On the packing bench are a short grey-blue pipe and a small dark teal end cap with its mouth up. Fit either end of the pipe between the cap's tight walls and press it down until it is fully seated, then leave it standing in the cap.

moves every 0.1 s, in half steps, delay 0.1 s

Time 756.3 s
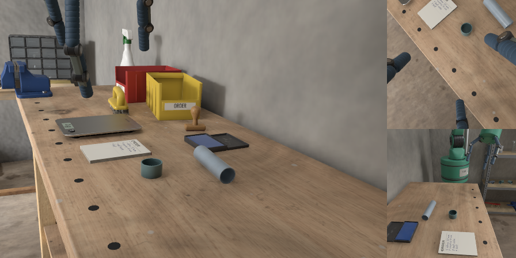C517 R465517385500584554588474540128e542378277

hold
R507500505497506508500
R520500515494518519500
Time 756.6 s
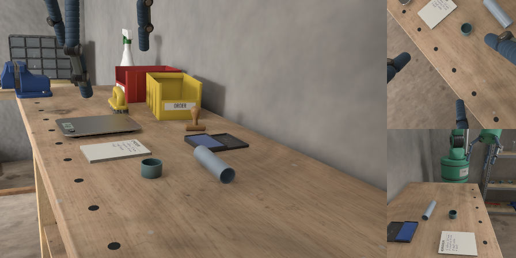C517 R465517385500584554588474540128e542378277

R537504526490530529500
R547508533485540538500
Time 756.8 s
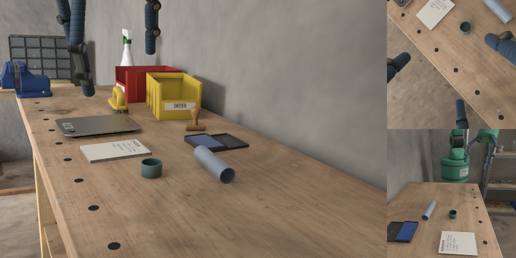C517 R468517387497585552593483533128e543378278

R553512536484546541500
R558514541483550539460
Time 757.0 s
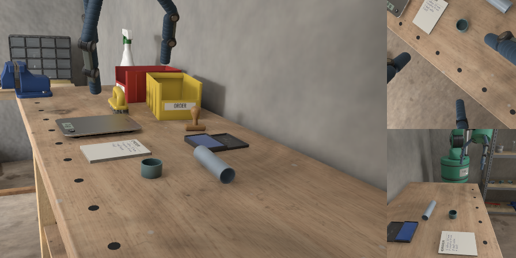C517 R473518391492588548598498519128e546377279

R560520542484550537460
R561526544484552535460
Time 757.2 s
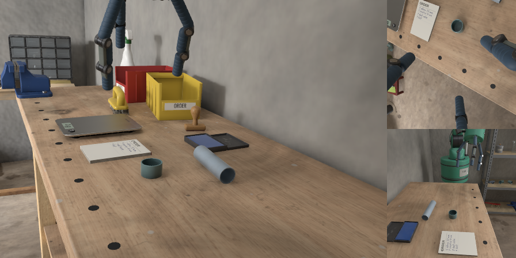C517 R479520395488589544599513500106e549377281

R563530543484554532500
R563532543484558530500
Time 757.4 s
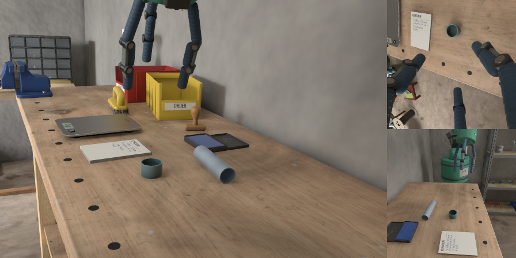C517 R485523399485590541595524481088e552378284

R564538544485558528500
R563538543485558528500
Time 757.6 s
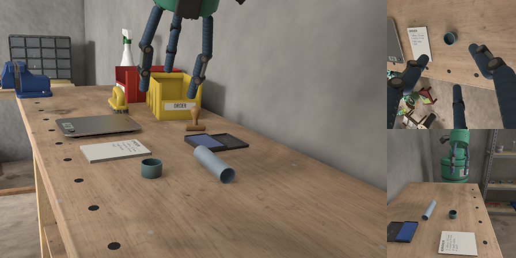C517 R492526404484591539586533460077e553379288

R560542542484558526500
R558544541485560525500
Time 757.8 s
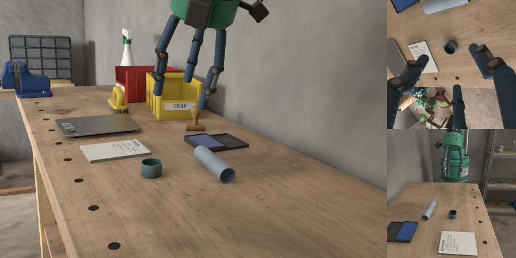C517 R498531408483591537572538441077e554380293

R554546538485560523500
R552548535484560521500
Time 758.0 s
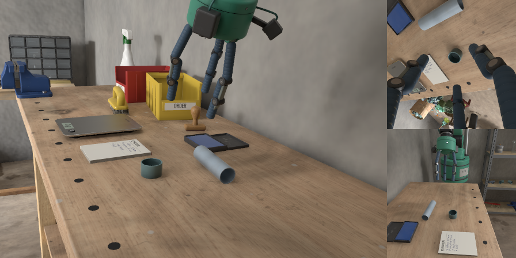C517 R504535413482592536554539425077e555382297

R550550534484560521500
R544552532485560519500
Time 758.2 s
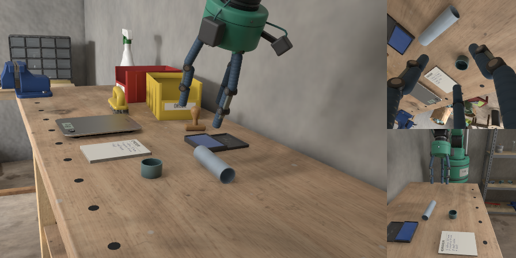C517 R509540416482593533533538413077e556385302

R538548524485554519500
R531540518486548516500
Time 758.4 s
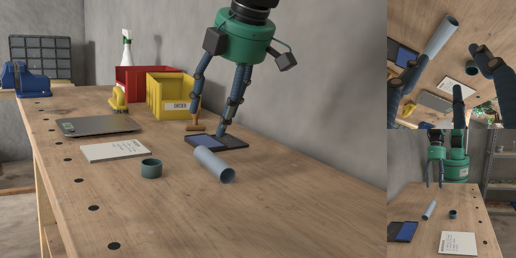C517 R514546419483593532511534407077e557388308

R523534515488540512500
R516528510491532509500
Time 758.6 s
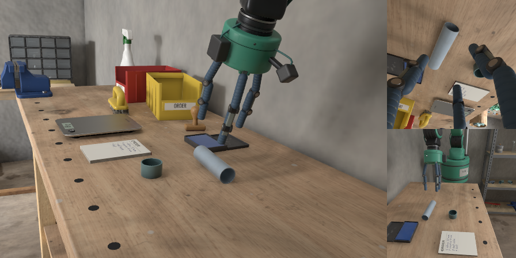C517 R517550421482594529494529404077e557390312

R510518506494520505500
hold
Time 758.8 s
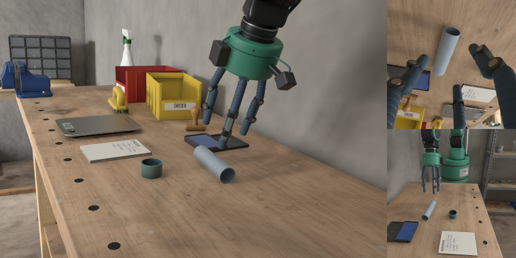C517 R518553422483594528483525405077e557392315

R500500500500502500500
hold
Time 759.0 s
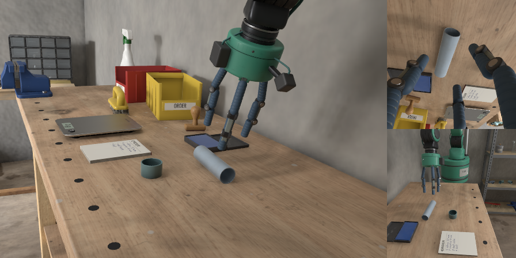C517 R518553422483594528481525405077e558392316

hold
R499510507494498501500
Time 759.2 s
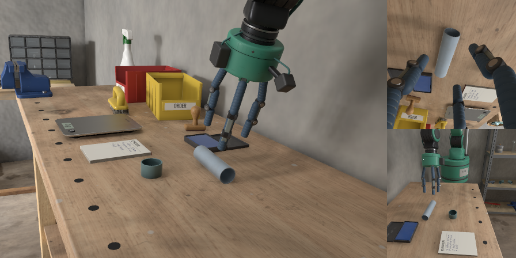C517 R518553422483594528481525405077e557392316

R498528519484496503500
R495546527476494505500
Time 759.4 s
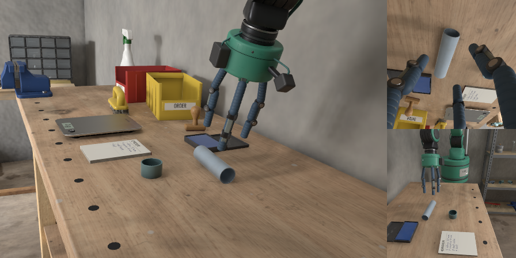C517 R518554423482595525481522404077e557393317

R493556521471494505500
R492554515478496504500
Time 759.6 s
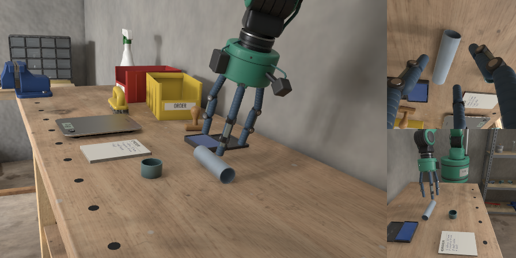C517 R518560426480597516483512402077e557398324

R490552512
R492544506498498501500
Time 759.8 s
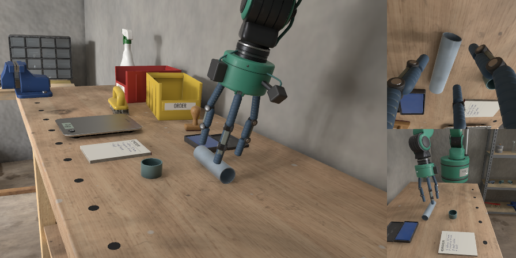C517 R517566427479597508484505401077e556404331

R493538504
R493532504
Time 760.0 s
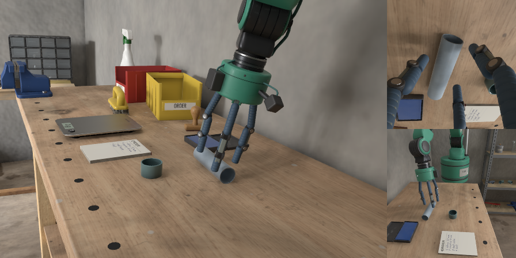C517 R516570428479597508485504401077e555407334

R494522501
R496514500
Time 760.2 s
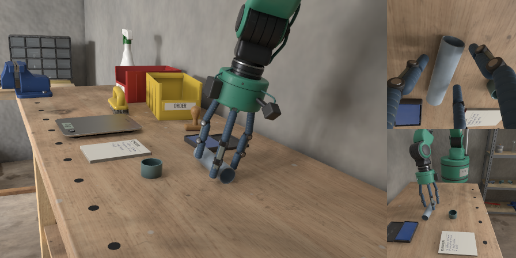C517 R515573428479597508485504401077e554409336

hold
hold
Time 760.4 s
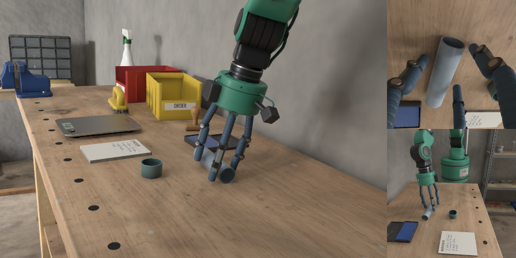C517 R515575428479597508485505401077e554410337

hold
R500500500500500500460
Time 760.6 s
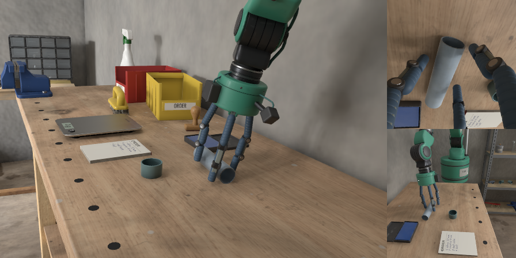C517 R515575428479597508485505401077e554410337

R500500500500500500460
R500500500500500500460
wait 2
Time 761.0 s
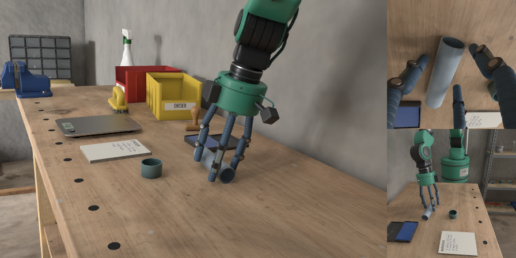C517 R515575428479597508485505401074e554410337

R500498500500500500460
R500498500500500500490
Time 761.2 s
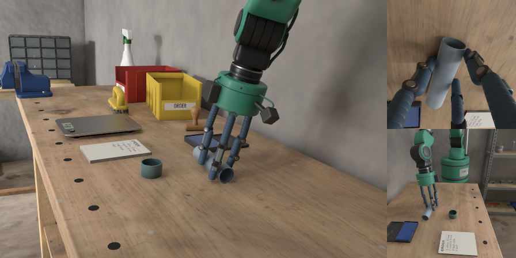C517 R515575428479597508485505401052e554410337

R500486500501498497490
R498468501505492493490
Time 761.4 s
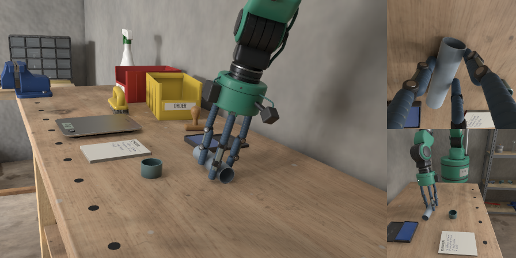C517 R515575428479597508485505401052e554410337

R496456500508486485500
R493458499511480477500
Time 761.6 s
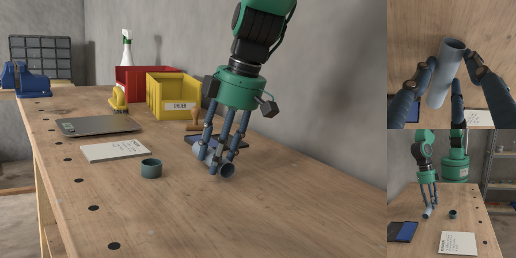C517 R515571428481598509489507401052e554409335

R491462500513476472500
R488464499513476472500
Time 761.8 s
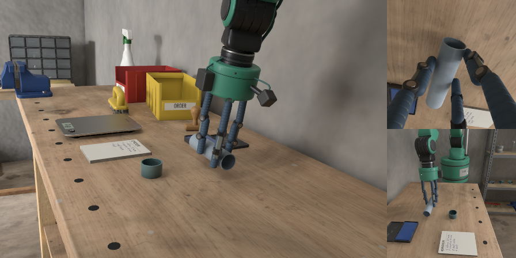C517 R514567428489599512497512401052e552406332

R486464498512476470500
R484466499509476469500
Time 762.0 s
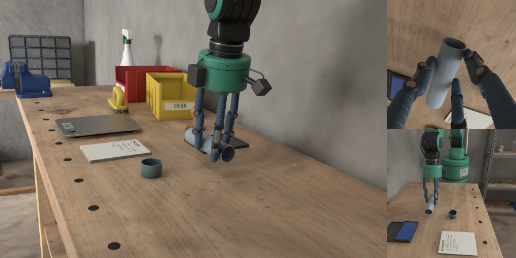C517 R513563428498599516507516402052e548404329

R481466498509474469500
R481468498507474468500
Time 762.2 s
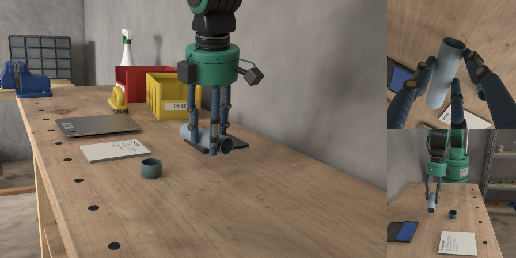C517 R511559428507598520518518403052e545403327

R479470497505476469500
R476470496504478467500
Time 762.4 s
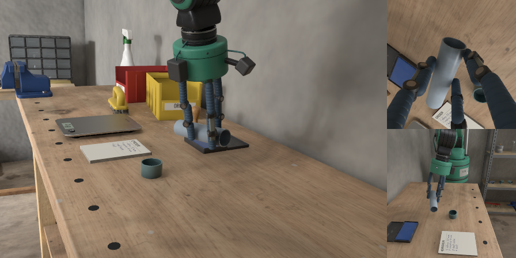C517 R509556428516596523529518406052e541402324

R474472497504478467500
R474472497502476468500
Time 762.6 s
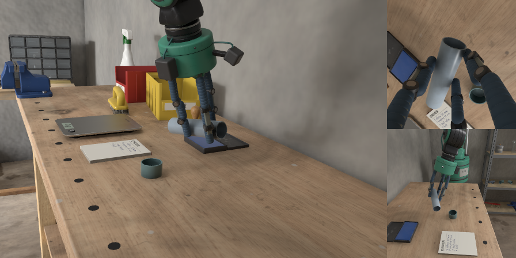C517 R506553427525593526538515409052e537403323

R472474498499478467500
R471474496499478467500
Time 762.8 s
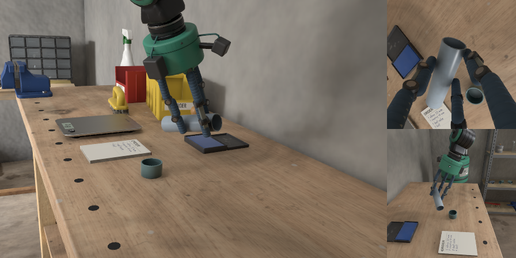C517 R504551427533590529548510413052e532403322

R471478494499478465500
R471478496499480465500
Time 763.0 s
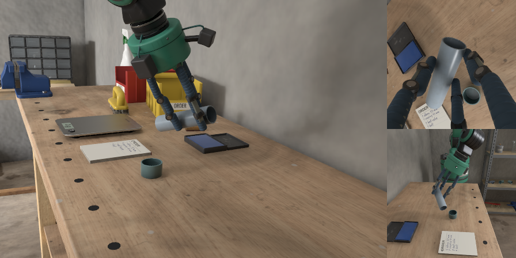C517 R501548427541586531555504417052e528405321

R471482496496482464500
R471484496494482465500
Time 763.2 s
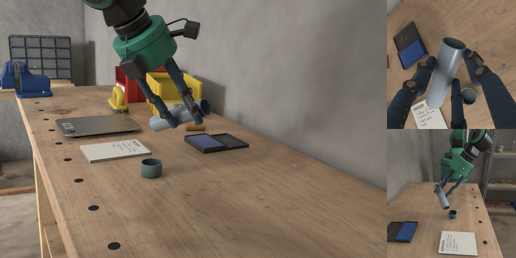C517 R498546426549580533561496421052e523407321

R473484495494482465500
R471484496494482465500
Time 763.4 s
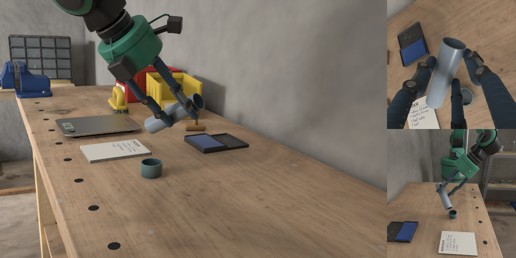C517 R495544426557574535565486425052e518411321

R471488494491484464500
R473490495491486464500
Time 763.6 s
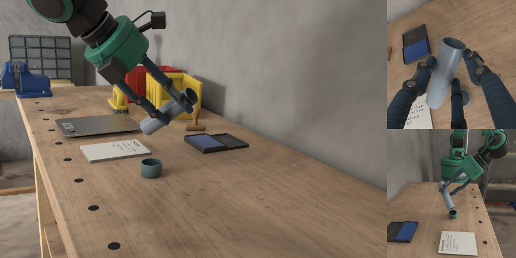C517 R492543425563568537567476430052e513414321

R476492496491486462500
R474492497489486463500
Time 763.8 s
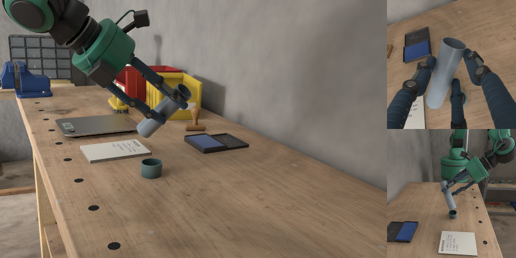C517 R489542425570561538566465434052e508418322

R476494496489488463500
R479496497489490463500
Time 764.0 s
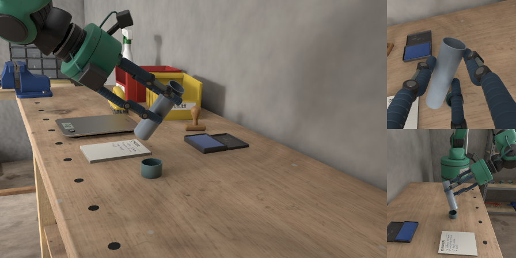C517 R486541425575553539564453439051e503423323

R480500496487490464500
R483502497486492462500
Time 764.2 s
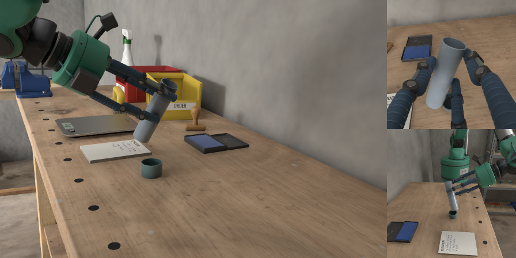C517 R484540424580544540559443444051e498429324

R486502498486494462500
R486506498487494464500
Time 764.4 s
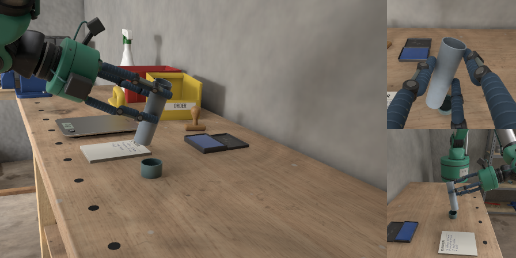C517 R482541424585536540553432449051e494434325

R490506498486496467500
R495506498488496470500
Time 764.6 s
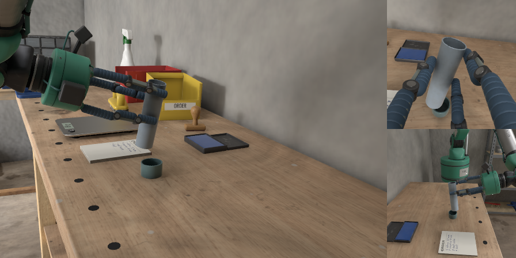C517 R481541424588527540545424453051e491441326

R496510500491498478500
R497512499494498483500
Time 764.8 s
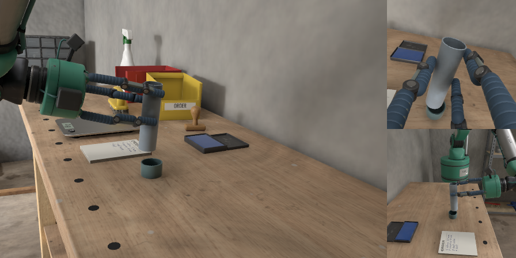C517 R480542424590520540537418457051e488446327

R497512499495500489500
hold
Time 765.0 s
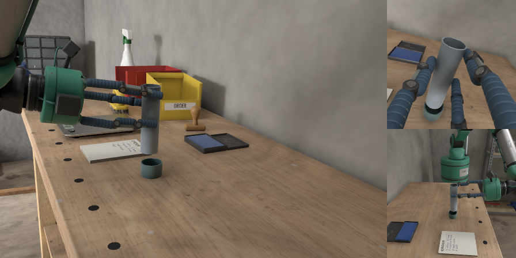C517 R480544424591516539533415459051e486450328

hold
R502500499
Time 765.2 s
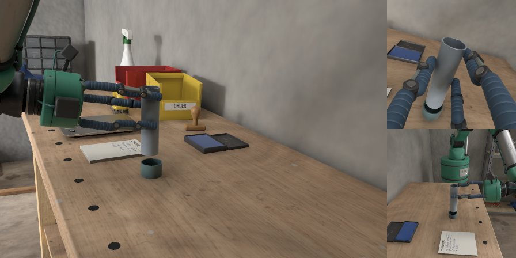C517 R480544424591515539532414460051e486452329

hold
hold
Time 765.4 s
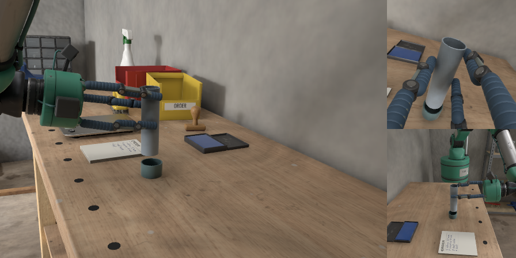C517 R480544424591515539532414460051e486451329

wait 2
R502512499
R504524498
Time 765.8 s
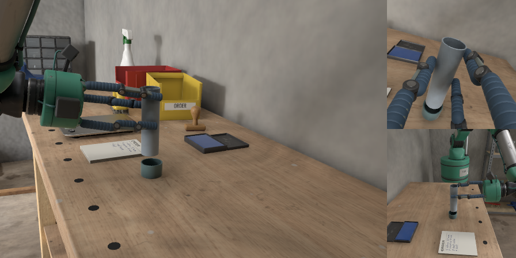C517 R480544424591516539532414460051e486451329

R504524500
R504512500
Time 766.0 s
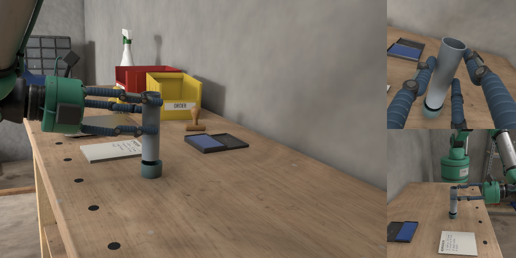C517 R480547423591515539532414460051e486453329

R505506502
R505508502
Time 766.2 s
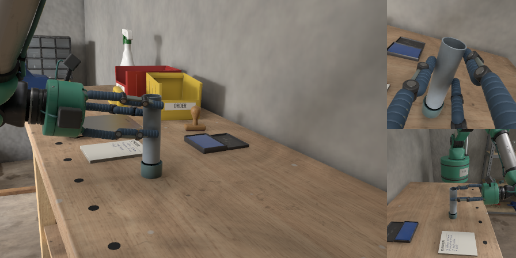C517 R481548423591515539532414460051e485454329

R503508501
R500508500
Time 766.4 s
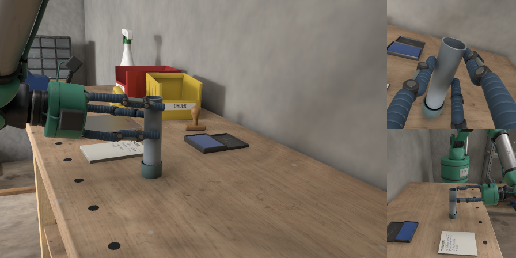C517 R481549424591515539532414460051e486454330

hold
hold
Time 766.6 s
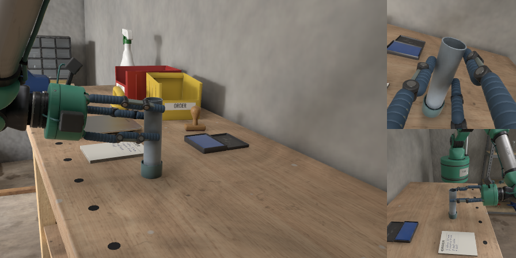C517 R481550424591516539532414460051e485455330

hold
hold
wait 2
